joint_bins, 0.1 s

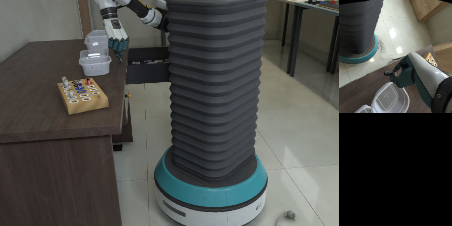R joints 0 12 127 35 -113 -65, 328 -231 815, 2 -29 -96, 13 95 -28, 2, tips 17 34 124, 16 59 125, 7 45 63, -10 43 56, -22 41 51. Torso joints 343. Base. Camera 1106 797 1141, -65 -63 -42, -68 73 -3

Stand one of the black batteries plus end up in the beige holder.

141 128 115 142 133 120 0 128 128 128 128 128 128 128 128 128 128 128 128 128 128 128 128 128 128 128
